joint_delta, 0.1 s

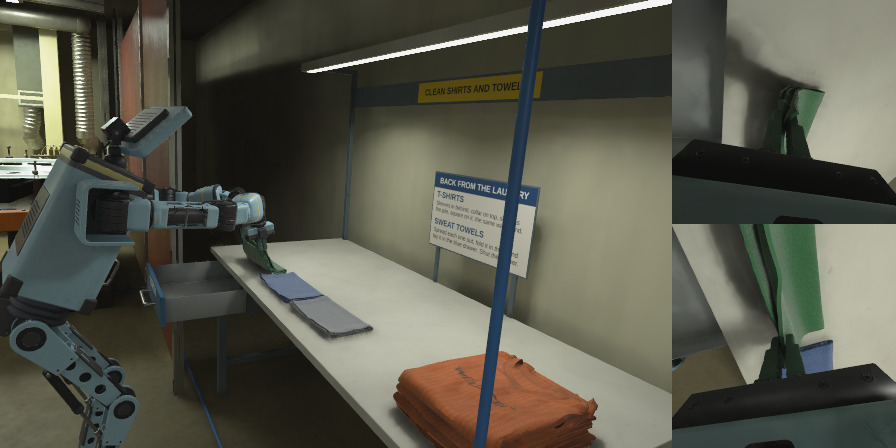R joints 111 1 -86 50 -106 83 -35, 661 -19 892, 20 -2 -98, 98 -10 20, 7. L joints 102 23 -67 63 -116 88 -61, 681 197 894, 20 -2 -98, 97 -10 20, 8. Torso joints 404. Base. Camera -191 -1680 1404, 58 79 -20, 81 -58 6

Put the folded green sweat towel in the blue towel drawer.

R507497504494507510494497 L508498502495506511497499
